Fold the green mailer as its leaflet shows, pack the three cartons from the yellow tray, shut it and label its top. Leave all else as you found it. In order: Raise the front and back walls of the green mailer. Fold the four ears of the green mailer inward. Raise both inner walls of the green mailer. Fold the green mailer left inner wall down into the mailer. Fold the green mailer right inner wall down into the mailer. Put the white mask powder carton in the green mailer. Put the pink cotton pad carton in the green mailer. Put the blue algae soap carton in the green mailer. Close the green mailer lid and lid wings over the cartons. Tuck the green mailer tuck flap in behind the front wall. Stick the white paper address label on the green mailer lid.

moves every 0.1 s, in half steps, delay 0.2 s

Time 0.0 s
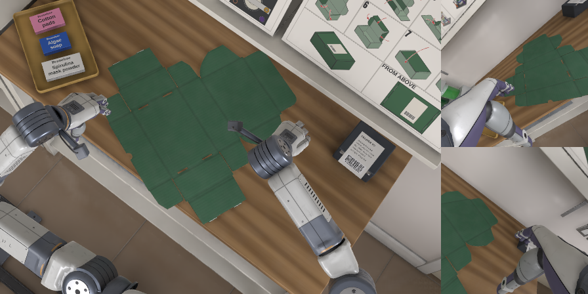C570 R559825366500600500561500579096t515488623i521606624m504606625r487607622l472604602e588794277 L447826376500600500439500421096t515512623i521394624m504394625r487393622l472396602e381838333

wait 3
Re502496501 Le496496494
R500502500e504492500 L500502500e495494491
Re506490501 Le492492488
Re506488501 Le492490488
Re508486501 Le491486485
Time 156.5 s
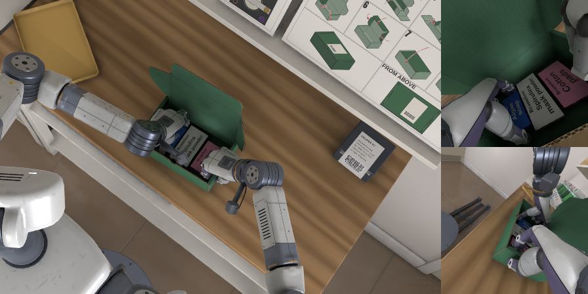C570 R523868360495600503418494557004t515536624i523554625m507555625r490541561l479540555e558815267 L496876390500600499446500416091t515507624i524401625m507400626r490460566l479461560e406819404

Rr500501497l500501498 L498418499e508464517
R500504500 L496408494503500497500e506464516
R499514502501498498500 L497410492513504491500e502466514
R497528501499498497500r499501499l500501499 L500422489523510482500e497474512
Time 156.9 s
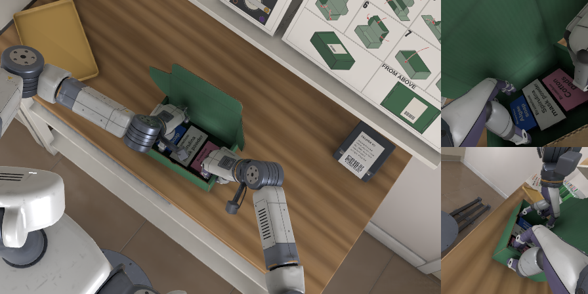C570 R523868360495600503418494557004t515536624i523554625m507555625r491541558l479540553e558815267 L496862390501600500446500416091t515507624i524401625m507400626r490460566l479461560e407812408

R497540501497500497500 L500434489534514474500e491482509
R499548502 L502444490541516468500e488490508
R500542500 L505448494544518465500e487494505
L508448493545518463500e488496503
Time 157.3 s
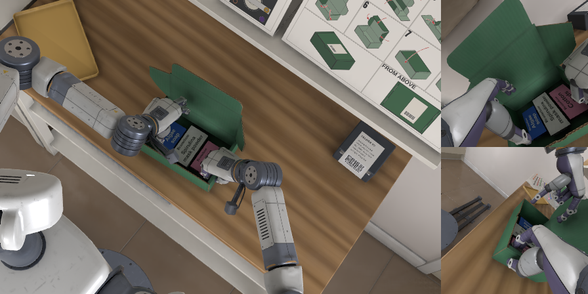C570 R523870360497600503418495556004t514535624i523553624m507554624r490542557l478541552e558816268 L495846387516597518442524422091t515507624i524401625m507400626r490460566l479461560e405808410

L514448498543514463500e493498501
L523448502543512463500e502498501
L537446506542510460500e511498500
L548442511540508459500e521498498
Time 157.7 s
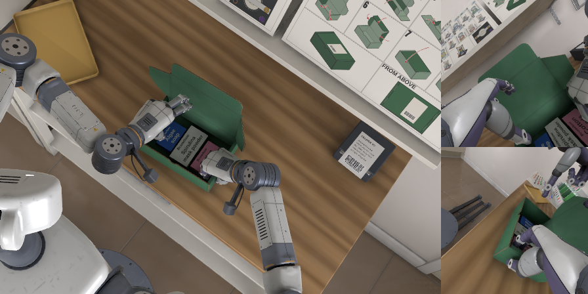C570 R523870360497600504418495556004t515534624i523552624m507553624r490542556l478541551e558816268 L498834387543579544446562443091t515507624i524401625m507400626r490460566l479461560e404807410

L553442515539508458500e523498497
L553446519536506464500e525494498
L551458528525504474500e522490499
L549468537514504484500e517484501
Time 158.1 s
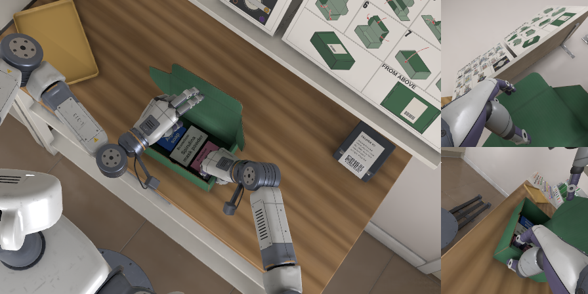C570 R523870360497600504417495556004t515534624i523552624m507553624r490542556l478541551e558816268 L508820388565547559465588468091t515507624i524401625m507400626r490460566l479461560e409806410

L542484548505502494500e507484503
L534500546e505488502
L520520529
L510532511
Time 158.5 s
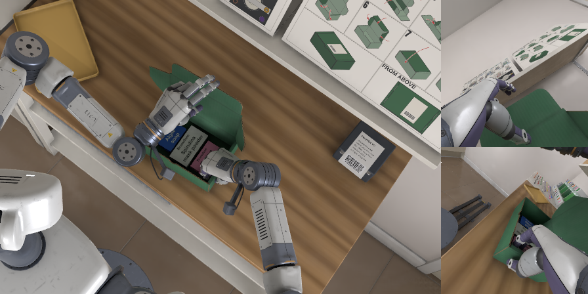C570 R523870360497600504417495556004t515534624i523552624m507553624r490542556l478541551e558816268 L516813396570534562474594477091t515507624i524401625m507400626r490460566l479461560e411803410

L505534504500500500500
L501532503
L494528493
L489528482e501514494
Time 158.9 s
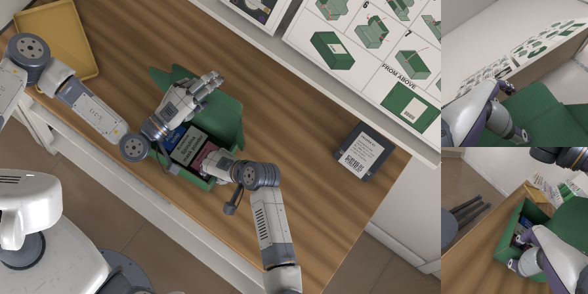C570 R523870360497600504417495556004t515534624i523552624m507553624r490542556l478541551e558816268 L518819397570534562474594478091t515507624i524401625m507400626r490460566l479461560e411807409

L481526469e501516494
L479530464e499520493
L477536463e500526489
L478540466496500505500i500510503e498524490
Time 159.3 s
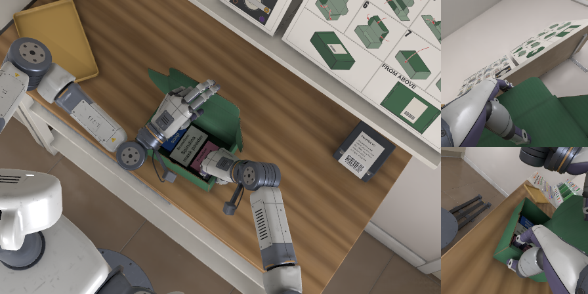C570 R523870360497600504417495556004t514534624i523552624m507553624r490542556l478541551e558816268 L514823392571533562475594478094t515507624i524394623m507400626r490460566l479461560e411810407

L480546471493500510500i499514504
L482552477490500513500i499518506m499503500
L484556482487500518500i499522507
L488558488482498525500i498526508m499506501
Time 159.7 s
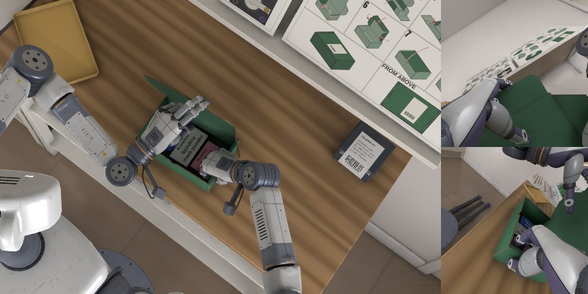C570 R523870360497600504418495556004t514534624i523552624m507553624r490542556l478541551e558816268 L509827383571535561474594476096t515506624i525386620m507396625r490460566l479461560e411815405

L492542494477498527500i498522505m500505501e494504499
L492532494477500527500i498515502e495496502
L492526499477500527500m500499500e493492506
L496526505477500527500i499508500e493492506
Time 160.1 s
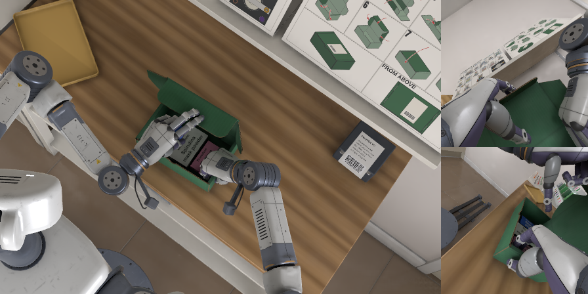C570 R523870360497600504417495556004t514534624i523552624m507553624r490542556l478541551e558816268 L505836379564552556461585465088t515506624i524405627m506402626r490460566l479461560e410816405

L500522511480498524500i499505500
L502512510485498518500i499502500
L503492508496500505500i499498500m500503500
L504476506509500491500i500496499m500504500
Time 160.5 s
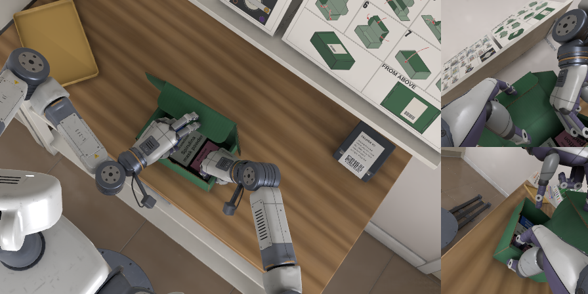C570 R523870360497600504417495556004t514534624i523552624m507553624r490542556l478541551e558816268 L503840378555568548449573455088t515507624i523410627m506397625r490460566l479461560e409815406

L508472506515500482500i500496499
L507476503518500480500i500497499e510500498
L501472494519500478500i501497500e512500497
L496472485518500480500i501497500
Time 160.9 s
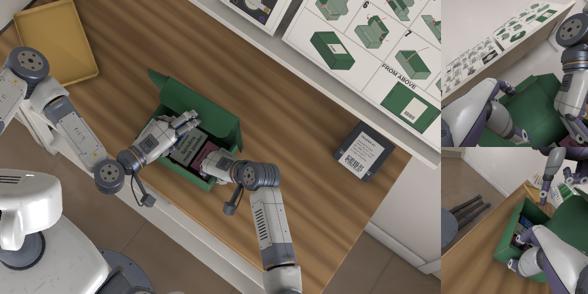C570 R523870360497600504417496556004t514534624i523552624m507553624r490542556l478541551e558816268 L504834378560561552454579460089t515507624i523405626m506400625r490460566l479461560e409815406

L498482490509500489500
Li500499500
L504502506500500500500
hold
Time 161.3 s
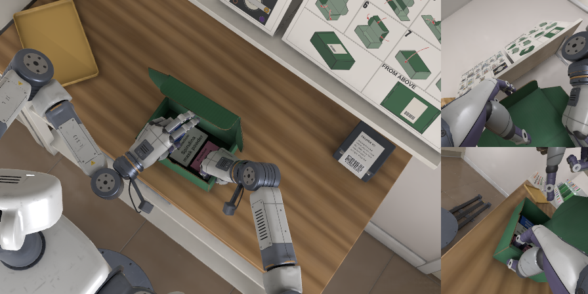C570 R523870360497600504417495556004t514534624i523552624m507553624r490542556l478541551e558816268 L503829376566548558464588468091t515507624i524401626m506401625r490460566l479461560e411815405

hold
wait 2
L506506507
L508508510
hold
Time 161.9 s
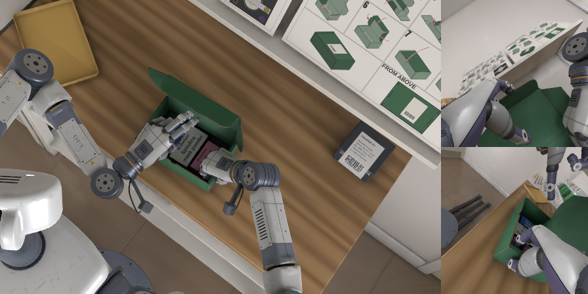C570 R523870360497600504417495556004t514534624i523552624m507553624r490542556l478541551e558816268 L503829376566548558464588468091t515507624i523401626m506401625r490460566l479461560e411816405

hold
hold
Le495508498
Le477532487
Le462556476
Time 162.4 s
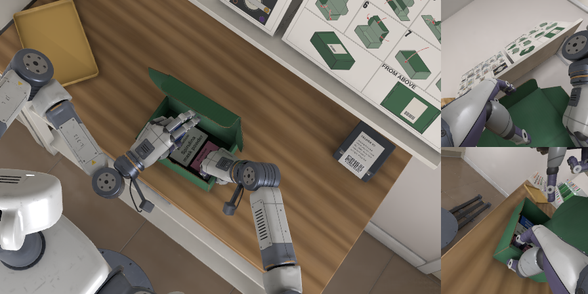C570 R523870360497600504417495556004t514534624i523552624m507553624r490542556l478541551e558816268 L504829376566548558464588468091t515507624i523401626m506401625r490460566l479461560e410816405

Le456566467
Le457564463
Le460562458
Le462560454
